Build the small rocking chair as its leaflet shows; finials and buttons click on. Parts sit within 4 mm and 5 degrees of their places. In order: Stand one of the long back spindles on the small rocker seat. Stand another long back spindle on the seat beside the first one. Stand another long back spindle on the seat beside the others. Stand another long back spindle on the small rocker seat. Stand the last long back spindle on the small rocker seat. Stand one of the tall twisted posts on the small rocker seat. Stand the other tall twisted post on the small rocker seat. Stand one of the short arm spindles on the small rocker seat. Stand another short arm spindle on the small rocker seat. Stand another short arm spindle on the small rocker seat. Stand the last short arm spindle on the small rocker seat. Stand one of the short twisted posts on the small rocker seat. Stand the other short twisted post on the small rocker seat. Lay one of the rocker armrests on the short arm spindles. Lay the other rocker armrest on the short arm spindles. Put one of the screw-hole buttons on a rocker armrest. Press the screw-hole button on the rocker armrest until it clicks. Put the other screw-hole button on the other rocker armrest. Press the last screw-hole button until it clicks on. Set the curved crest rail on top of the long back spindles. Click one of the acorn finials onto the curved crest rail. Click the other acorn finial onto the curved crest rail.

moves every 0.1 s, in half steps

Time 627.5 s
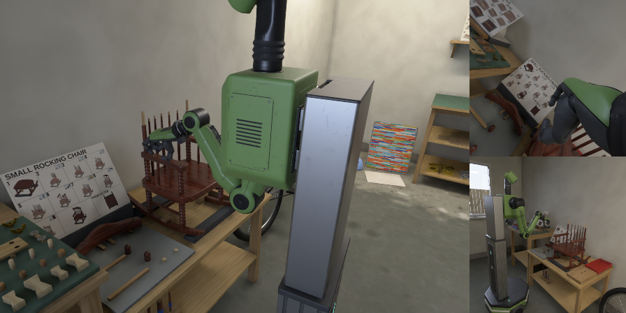C523 R435610504477595520408471528017t517524607i517569608m506543574r490540566e513624468

hold
hold
R502528501497502498500
R506560502495504493500
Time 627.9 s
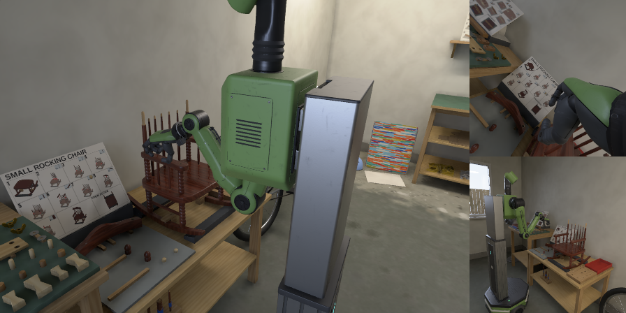C523 R435614504478596519408473529017t517524607i517569608m506543574r490540566e514625468

R510586503492506491500
R512600504490506490500
R512608504490508490500
R513606505492508491500
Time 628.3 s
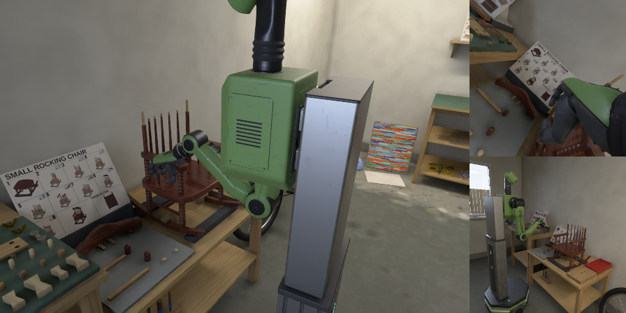C523 R438636505486598513408482536017t517524607i517569608m506543574r490540566e525626465

R515606504492508491500
R515606504491508493500
R515606504492508494500
R516606502493506492500
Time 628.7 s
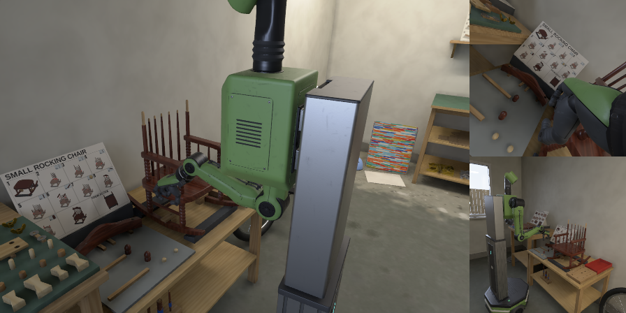C523 R441659505493599508410490542017t517524607i517569608m506543574r490540566e532627464

R516608502493506492500
R515606504492506494500
R513606503494506495500
R510606503494506495500
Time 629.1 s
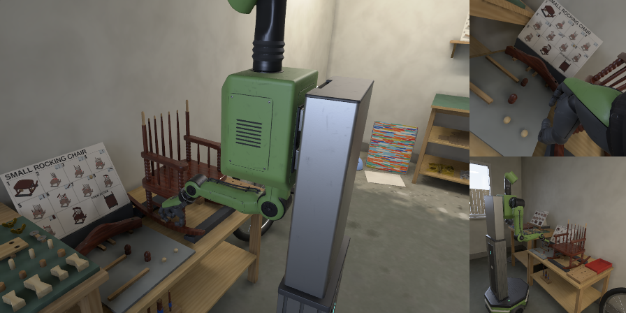C523 R445682506498600503411497546017t517524607i517569608m506543574r490540566e534627464

R510604503495506496500
R508600503497504498500
R505582504
R502558501
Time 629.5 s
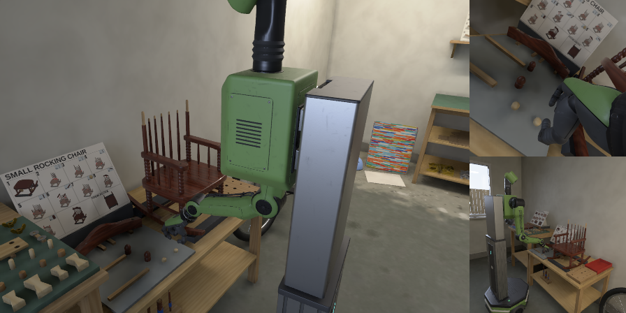C523 R446702506500600500412500548017t517524607i517569608m506543574r490540566e530627467

R500532500500500500500
R500510500
hold
hold
hold
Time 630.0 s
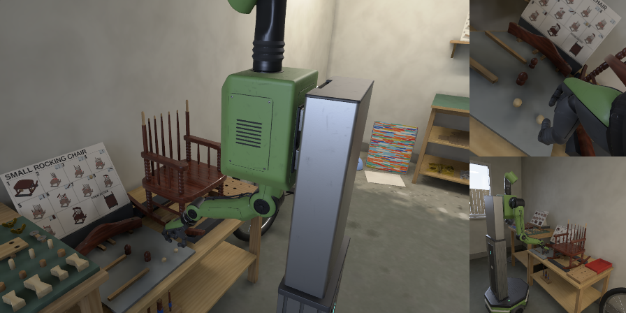C523 R446704506500600500412500548017t517524607i517569608m506543574r490540566e529627467

R500514500
R500528500
R500532500
R500530500
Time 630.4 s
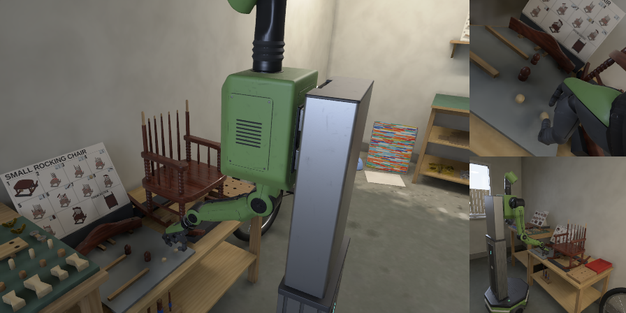C523 R446710506500600500412500548017t517524607i517569608m506543574r490540566e527626468

R502528501
R502522501
R500512500
hold
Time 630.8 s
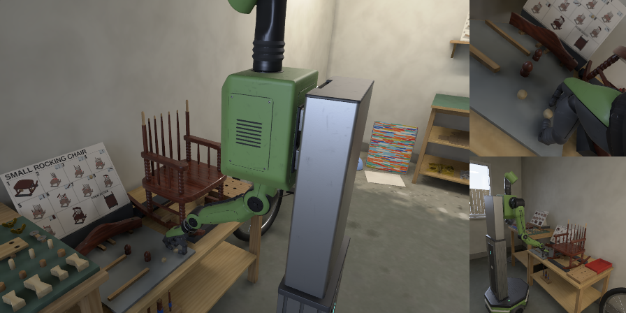C523 R446713506500600500412499548017t517524606i517569607m506543574r490540566e524626470

hold
Rt501504500i500496501
Rt501505500
Ri501496501
Ri500495500
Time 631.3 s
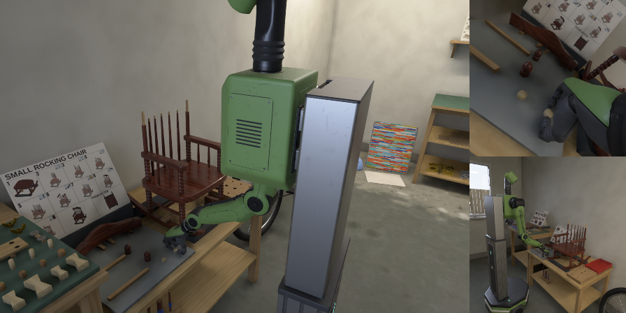C523 R446713507499600500412499548012t517528606i517566607m506543574r490540566e524626470

Rt500502500
Rt500497500i501495500
Ri501496500
Ri501496500
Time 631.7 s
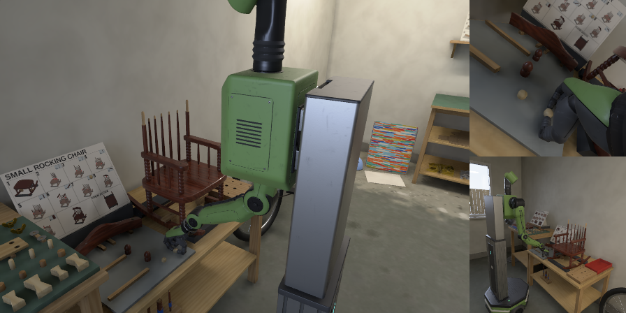C523 R446713506499600500412499548009t517528606i519560607m506543574r490540566e524626470

Ri500496501
Ri500496501
Ri500496501
Rt500501500i500500499
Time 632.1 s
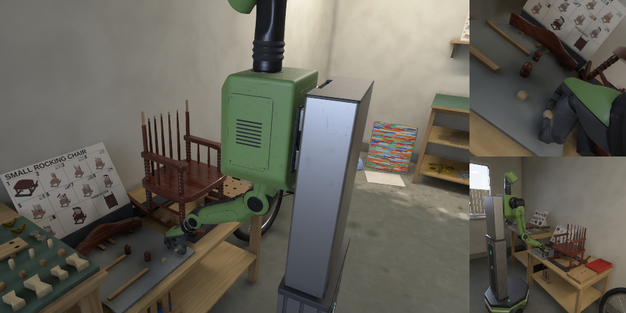C523 R446713507499600500412499548009t517526606i519557608m506543574r490540566e524626470

R506504499t500504499i500498498m500500498r500500498
Rm500500497r500500497
Rt500503499i500496499m500500497
Rm500500497r500500497
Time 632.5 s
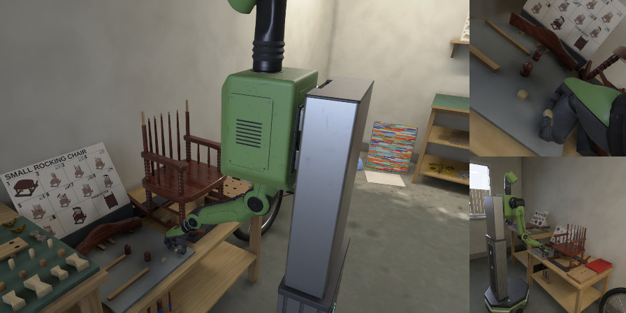C523 R446713506499600500412499548007t517528606i518557607m506543571r490540564e524626470

Rm500500497r500500497
R503504500t500502499m500500497r500500497
hold
R503500500m500500497r500501497
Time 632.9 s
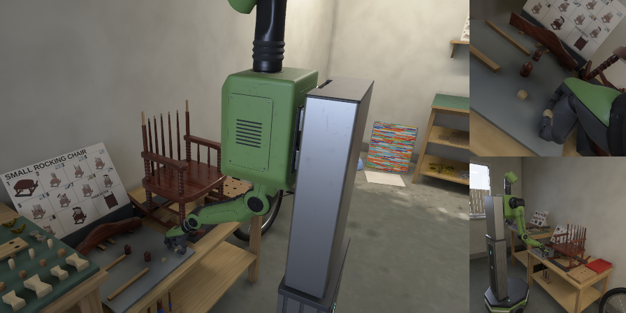C523 R446713506499600500412499548007t518529606i518557608m506543568r490540560e524626469

R503482500
R500458500
R499430502500502500500m500501498r499501499
R496412505499504502500
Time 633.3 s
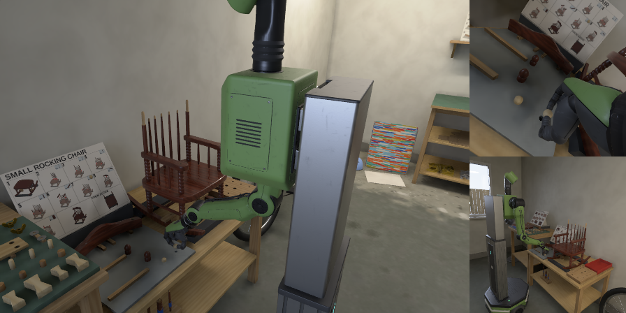C523 R446705507500600500413500549007t518529606i518557608m507544565r490542558e529627468

R491402511499504502500
R486396515499506502500
R484394518499508502500
R484394520500508503500
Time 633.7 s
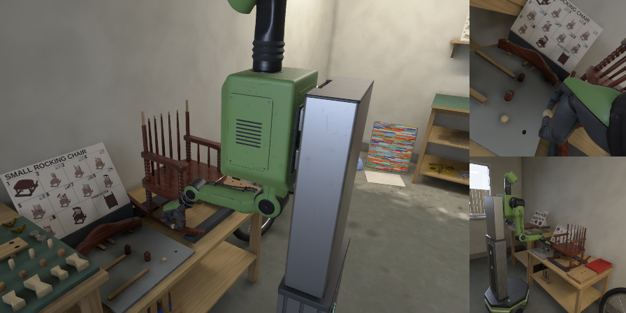C523 R444683509498600499415499552007t518529606i518557608m507544564r489542557e532627468

R481392524499508504500
R483394525499510504500
R485394526500510503500
R487394526500510503500
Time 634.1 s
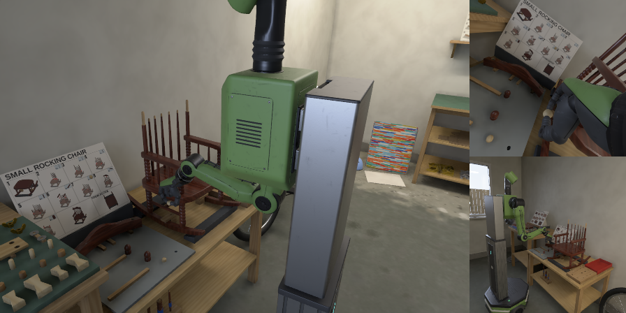C523 R440660515495600500419496558007t518529606i518557608m507544564r489542557e530626473

R491392528502512504500
R495396532502514504500
R500398538500518503500
R507400543500522500500
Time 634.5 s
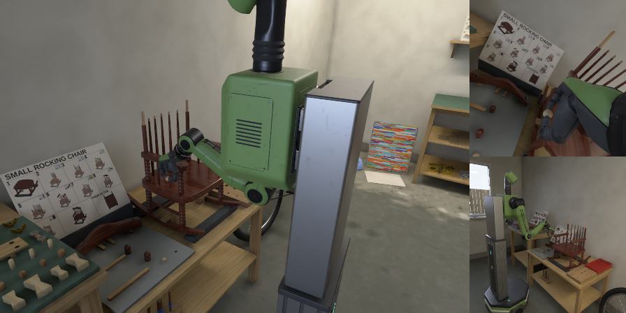C523 R439637522492600501426493567007t518529606i518557608m507544564r489542557e523624483

R516408554500526497500
R524422560498532493500
R532448566497534490500
R533478564497534490500
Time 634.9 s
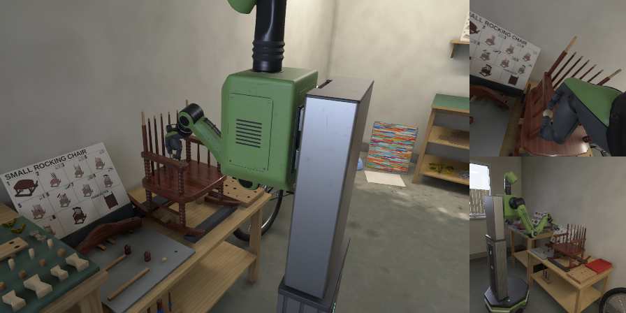C523 R444621534496600501442497582007t518529606i518557608m507544564r489542557e517618498

R526512548498524493500
R516532528499512494500
R509528512
Rt499501499i501495497
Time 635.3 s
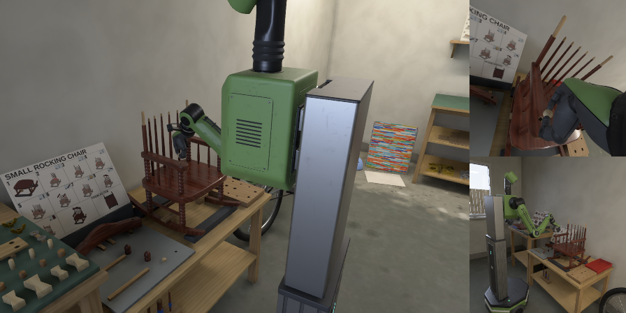C523 R448625541500600500452500588007t518529606i518557608m507544564r489542557e520616502

hold
hold
R499514502500498500500
R500528500
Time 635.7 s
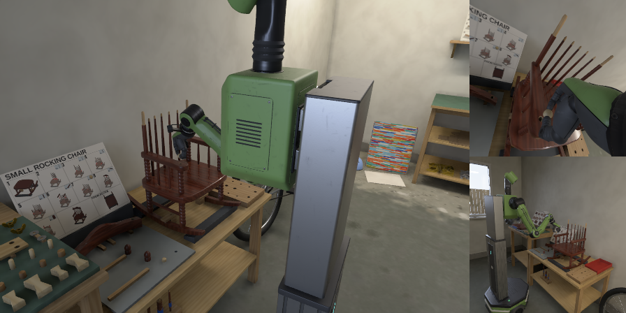C523 R448626541500600500451500587007t517529606i518557608m507544564r489542557e521616502

R500528500500498500500
R500518500
R500514500
R500512500500498500500
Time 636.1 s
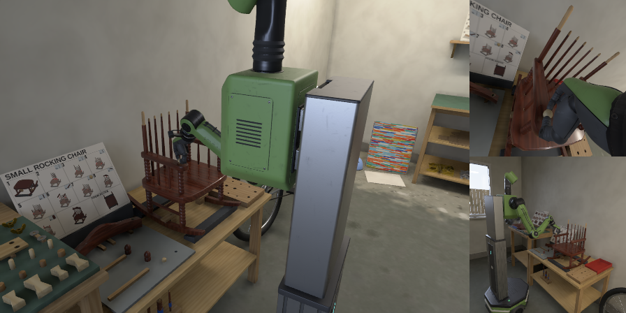C523 R448631541500600500451500587007t517529606i518557608m507544564r489542557e523617500

R500510500
R500506500
hold
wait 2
R501500498
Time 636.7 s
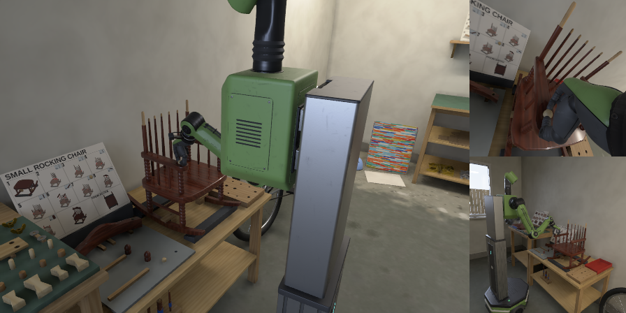C523 R448632541500600500450500587007t517529606i518557608m507544564r489542557e523618500

Ri500498499
Rt499500500i500499500
Rt500498500i500501500
Rt500497500i500503500
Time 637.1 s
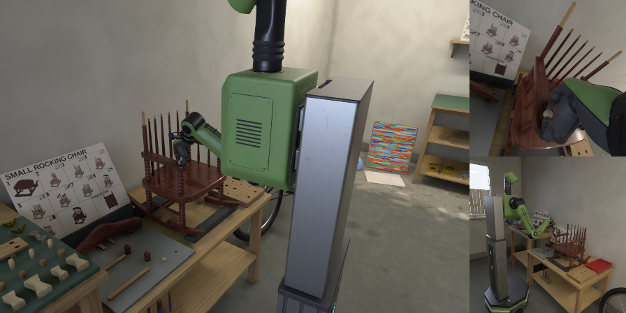C523 R448632541500600500450500587009t517527606i518558608m507544564r489542557e524618500

Rt500496500i500504499
hold
Rt501500500i499504500m500500501r500500501
Rt500503500i499505500m500499505r500499504
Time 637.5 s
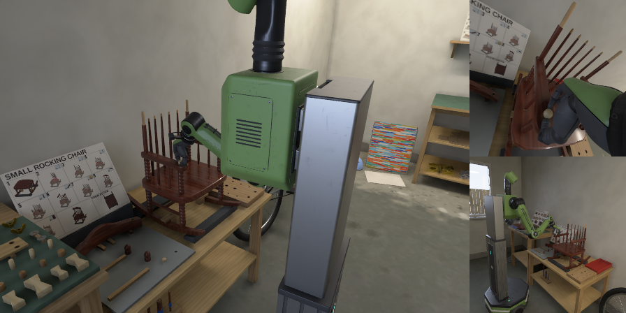C523 R448632541500600500450500587014t517524606i518562607m507544564r489542558e524618500

R500494500t500503500m500500506r501498506
R500484500500502500500t500502500m500500506r501499505
R500480500m500500505r500499504
R500484500r500500503
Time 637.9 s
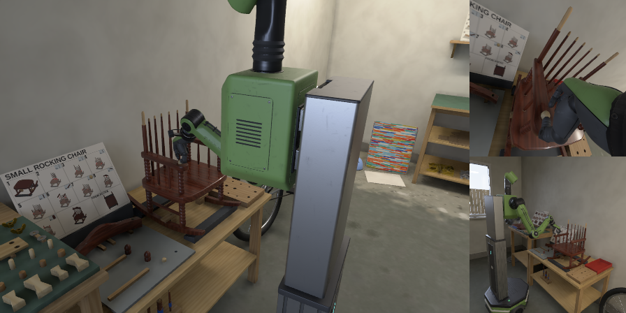C523 R448629541500600500451500587013t517527606i517566607m507544573r490540564e523617501

R500492500m500500502
hold
hold
Rt500505500i500495500m500500501
hold
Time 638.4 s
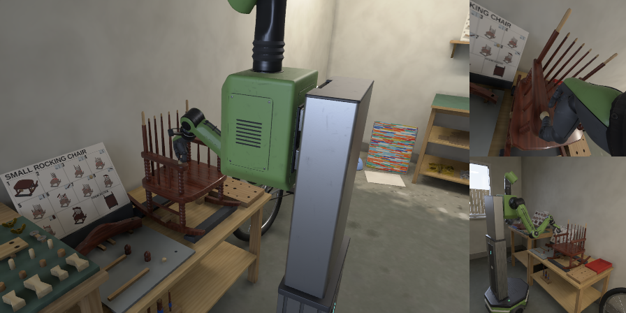C523 R448629541500600500451500587009t517530606i518564608m507544574r490540566e522617501

hold
Ri500495500
Rt500501500
Rt500502500i500495500
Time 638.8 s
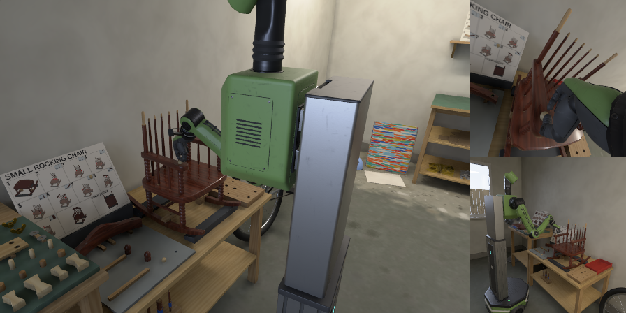C523 R448629541500600500451500587003t517533606i518559608m507544574r490540566e522617501

Rt500503500i500495500
Rt500503500i500495500
Rt501503500i501495500
Rt500503500i500496500
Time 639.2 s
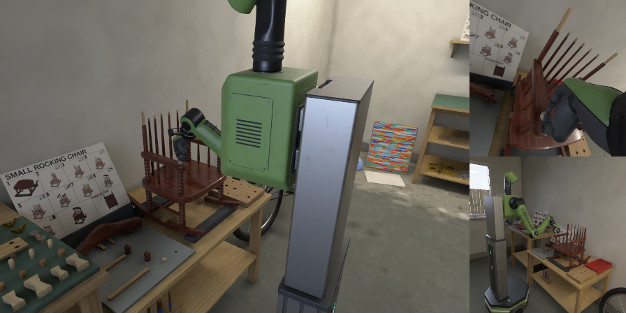C523 R448629541500600500451500587000t517536607i519554608m507544574r490540566e522617501

Rt500503500i500497500
Rt500503500
R500502500t500504500
R500510500t500505499i500499499
R500516500t501502498i501497498
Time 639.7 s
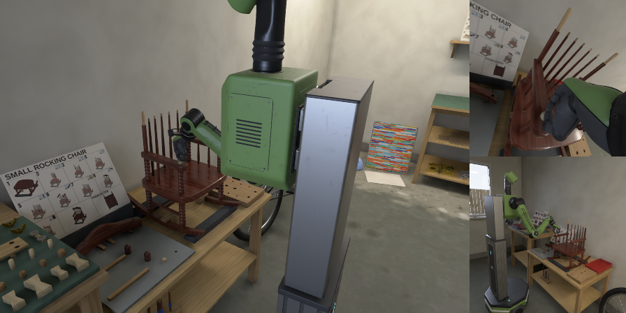C523 R448629541500600500451500587000t517540607i519552608m507544574r490540566e522617501

R500518500500498500500t501504497i501494496m500500498r500500498
R500520500t502511493i503488492m500500497r500500497
R502518501t503517490i504484489m500500497
R502518501t503517490m500500497r500500497
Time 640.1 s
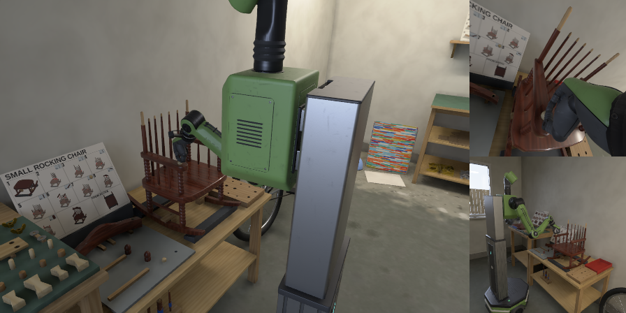C523 R448630541499600501450499586000t517540605i519551606m507544572r490540564e523617500

Rm500500497r500500497
R503518502m500500497
Rm500500497r500500497
Rm500500497
R503502502t503514492i503487492m500500499
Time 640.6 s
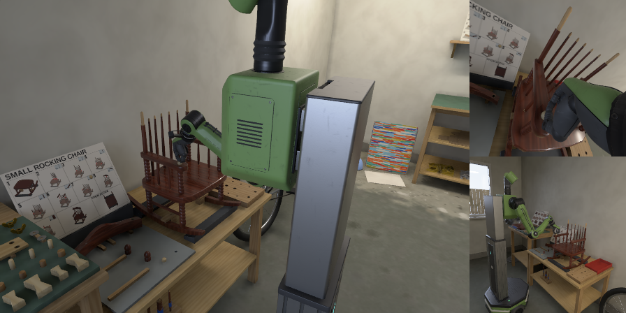C523 R448630541499600501450499586000t517540605i520551606m507544567r490541559e523617500

R503474502500504497500t501503499i500499498m500500502r500500503
R493452492500500500500t500490501i498514501r500499506
R480444467502488504500t499485501i497520501m500498505
R471468447503474505500r500500504
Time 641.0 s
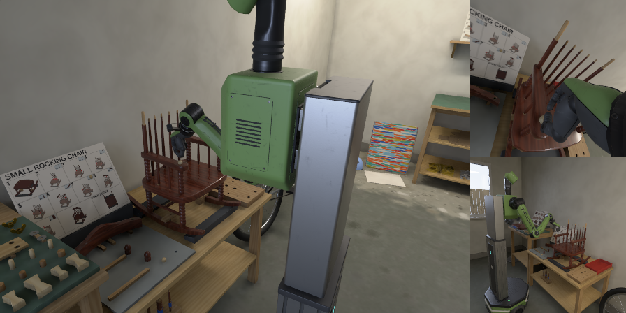C523 R446622538498600501448499585005t517533606i518562607m507543570r490540564e518617501

R465506437503466505500t500491501m499500505
R465544434502464504500t500496500
R469570435499466504500t500499500i500499500r500500501
R478586437499472504500i500499500
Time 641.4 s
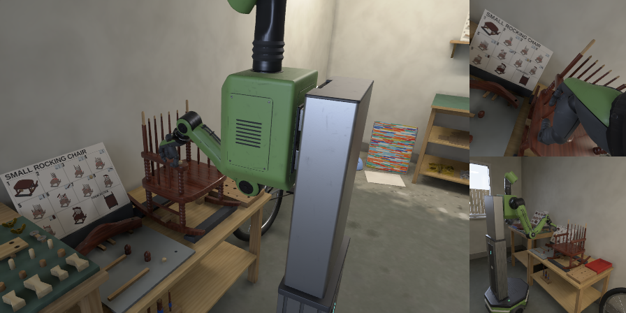C523 R439629525495600501428495569017t517524606i517570608m506543574r490540566e518622488

R484592439499474502500
R489596443498478499500
R491596447497480498500
R495598448497482498500
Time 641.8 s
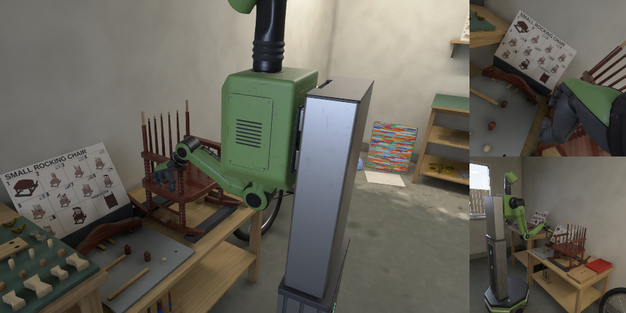C523 R437650513496600499417497556017t517525606i517569608m506543575r490540566e523626474

R498600448498484499500
R500598449498484499500
R503598451500484497500
R503600454502484497500
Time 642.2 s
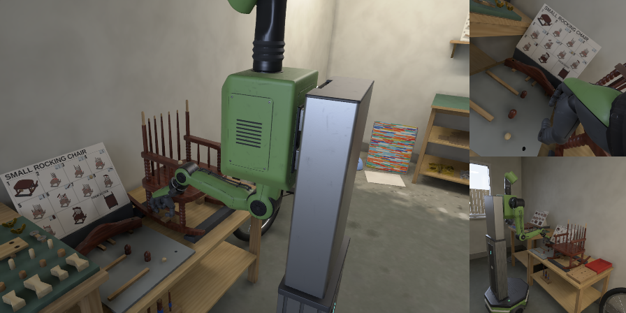C523 R437671502498600498411499545017t517525606i517569608m506543575r490540566e526627463

R502602458501486498500
R502602461501488498500
R502602468503490500500
R500592477503492500500
